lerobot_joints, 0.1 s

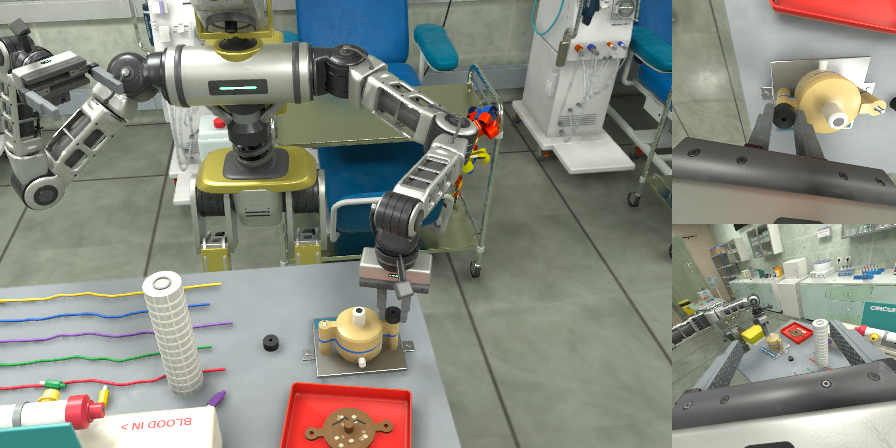R joints 35 41 35 140 -80 89 9, 326 -223 399, 65 75 -13, 75 -66 1, 110. L joints 79 41 -74 73 -100 96 18, 542 276 91, 0 0 -100, -21 -98 0, 26. Torso joints 435. Camera 1296 166 867, -79 2 -61, 3 100 -2
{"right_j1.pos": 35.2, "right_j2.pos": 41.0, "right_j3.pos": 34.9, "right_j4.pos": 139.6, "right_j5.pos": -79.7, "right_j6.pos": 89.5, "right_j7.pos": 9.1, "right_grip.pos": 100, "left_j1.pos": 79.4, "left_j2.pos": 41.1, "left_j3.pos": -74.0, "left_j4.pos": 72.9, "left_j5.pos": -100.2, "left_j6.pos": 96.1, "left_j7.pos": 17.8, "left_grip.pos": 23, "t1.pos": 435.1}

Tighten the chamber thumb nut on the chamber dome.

{"right_j1.pos": 35.2, "right_j2.pos": 41.0, "right_j3.pos": 34.9, "right_j4.pos": 139.6, "right_j5.pos": -79.7, "right_j6.pos": 89.5, "right_j7.pos": 9.1, "right_grip.pos": 100, "left_j1.pos": 80.1, "left_j2.pos": 41.2, "left_j3.pos": -75.2, "left_j4.pos": 72.8, "left_j5.pos": -99.4, "left_j6.pos": 95.7, "left_j7.pos": -12.6, "left_grip.pos": 0, "t1.pos": 435.1}
